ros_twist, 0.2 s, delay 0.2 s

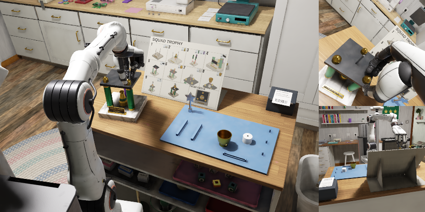R 618 48 990, 0 -1 -100, 100 -4 0, 35, tips 21 38 176, 34 94 178, 9 95 177, -14 57 94, -30 56 85. Base. Camera -438 -347 1650, 78 19 -59, 20 -98 -5

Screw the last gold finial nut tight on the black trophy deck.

twist: {linear: {x: -0.001, y: -0.001, z: -0.003}, angular: {x: 0.00, y: 0.00, z: 0.07}}
gripper: {position: 0.035}
thumb: {thumb_x: 0.000, thumb_y: 0.000, thumb_z: 0.000}
index: {index_x: 0.000, index_y: 0.000, index_z: 0.000}
middle: {middle_x: 0.000, middle_y: 0.000, middle_z: 0.000}
ring: {ring_x: 0.000, ring_y: 0.000, ring_z: 0.000}
little: {little_x: 0.000, little_y: 0.000, little_z: 0.000}
cmd_vel: {linear: {x: 0.000, y: 0.000}, angular: {z: 0.00}}
